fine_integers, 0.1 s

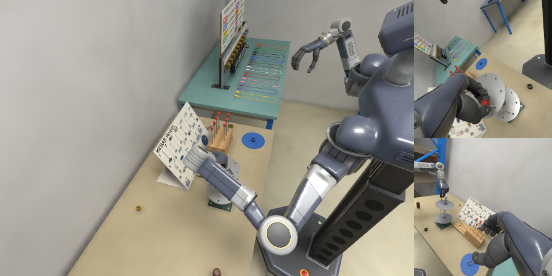R 332 -291 1233, 0 42 -91, 79 55 26, 50, tips 15 14 124, 21 80 125, 4 79 126, -12 80 122, -28 82 109. L 435 308 1026, 2 -2 -100, 0 100 -2, 7, tips 15 -34 124, 24 -54 125, 6 -57 125, -10 -43 56, -22 -42 50. Base. Camera 165 760 1753, 41 -58 -71, -84 -55 -4
33219,-29070,123271,-12829,-26003,-5727,5027,1488,1419,12447,2104,7951,12516,399,7941,12558,-1246,7992,12174,-2756,8168,10927,43496,30770,102638,-5,31232,-284,707,1495,-3374,12373,2401,-5449,12536,584,-5713,12518,-1006,-4287,5558,-2207,-4199,5050,0,0,0

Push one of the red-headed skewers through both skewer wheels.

33206,-29051,123279,-12829,-25999,-5720,4984,1509,1421,12408,2101,7878,12589,400,7934,12562,-1248,7951,12169,-2756,8173,10925,43494,30802,102084,-2,31336,-287,0,1600,-4696,11965,2197,-4804,12284,559,-4987,12196,-1018,-4313,5552,-2170,-4200,5041,4,15,1
